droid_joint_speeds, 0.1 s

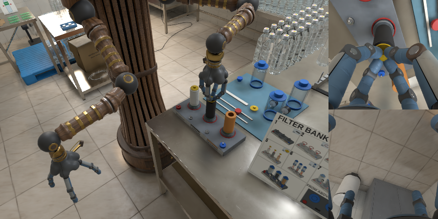R joints -16 58 89 88 -57 -90 -62, 625 -553 -7, 0 0 -100, 99 -17 0, 195, tips 0 -110 179, 109 0 179, 0 109 179, -109 0 179. L joints 48 85 -94 111 82 -87 5, 644 193 197, 2 -1 -100, -53 85 -2, 11, tips 0 16 178, 16 0 178, 0 -14 178, -15 0 178. Torso joints 445. Base. Camera 1322 -324 924, -68 26 -69, 43 90 -8

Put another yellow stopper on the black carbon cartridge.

[0.00, 0.00, 0.00, 0.00, 0.00, 0.00, 0.00, 0.00, 0.000, 0.000, 0.000, 0.000, 0.000, 0.000, 0.000, 0.000, 0.000, 0.000, 0.000, 0.000, 0.00, -0.01, -0.01, -0.01, -0.01, 0.01, 0.00, 1.00, 0.000, 0.000, 0.000, 0.000, 0.000, 0.000, 0.000, 0.000, 0.000, 0.000, 0.000, 0.000, 0.000, 0.000, 0.000, 0.00]
